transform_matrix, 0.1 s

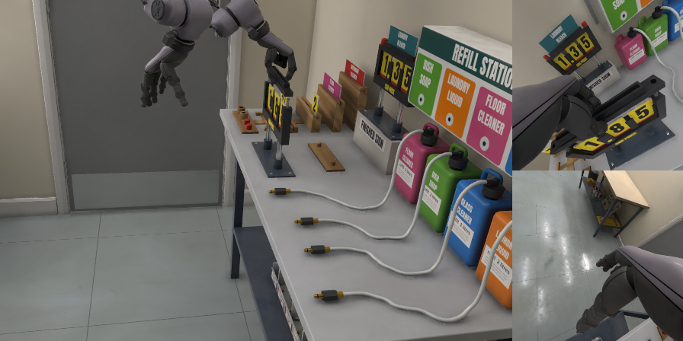R 522 17 1025, 22 9 -97, -74 -63 -23, 96, tips 15 -12 123, 26 105 124, 5 106 125, -16 106 122, -40 102 103. L 365 379 1018, 4 3 -100, -15 -99 -4, 18, tips 15 -30 125, 22 -63 126, 5 -64 125, -12 -43 56, -28 -40 50. Base. Camera 1720 -200 1453, -83 32 -45, 33 94 6
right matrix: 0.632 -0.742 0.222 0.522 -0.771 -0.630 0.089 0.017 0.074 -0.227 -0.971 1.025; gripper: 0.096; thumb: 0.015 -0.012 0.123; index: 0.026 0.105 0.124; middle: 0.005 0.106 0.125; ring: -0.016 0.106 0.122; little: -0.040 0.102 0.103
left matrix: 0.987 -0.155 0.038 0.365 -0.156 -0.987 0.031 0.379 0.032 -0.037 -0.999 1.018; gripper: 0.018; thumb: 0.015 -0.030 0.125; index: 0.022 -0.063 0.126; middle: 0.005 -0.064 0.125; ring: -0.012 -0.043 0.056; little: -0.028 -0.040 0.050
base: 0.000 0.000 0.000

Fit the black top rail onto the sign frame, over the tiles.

right matrix: 0.632 -0.742 0.222 0.522 -0.771 -0.630 0.089 0.016 0.074 -0.227 -0.971 1.024
left matrix: 0.987 -0.154 0.036 0.365 -0.155 -0.987 0.032 0.379 0.030 -0.037 -0.999 1.009; gripper: 0.003; thumb: 0.019 -0.060 0.113; index: 0.021 -0.046 0.120; middle: 0.005 -0.052 0.120
